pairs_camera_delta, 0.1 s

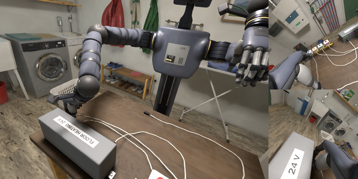R -272 120 550, -17 88 45, -74 -42 53, 6, tips 15 37 124, 19 59 126, 8 58 126, -11 43 56, -22 42 51. L 312 -50 392, -11 86 49, 36 -43 83, 96, tips 15 12 123, 21 -106 124, 4 -106 125, -13 -107 122, -28 -104 102. Base. Camera 459, 11 -86 -50

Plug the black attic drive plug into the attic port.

R: position x=-1 y=+1 z=-2 rotation rx=-0.4 ry=+0.1 rz=-0.3 grip=-6 thumb thumb_x=+4 thumb_y=+32 thumb_z=-16 index index_x=+0 index_y=-22 index_z=-9 middle middle_x=-3 middle_y=-20 middle_z=-10 ring ring_x=+0 ring_y=+0 ring_z=+0 little little_x=+1 little_y=-1 little_z=+1 | L: position x=-2 y=+4 z=-3 rotation rx=+0.2 ry=+0.1 rz=+0.0 | base forward=+0 left=+0 turn_left=+0.1
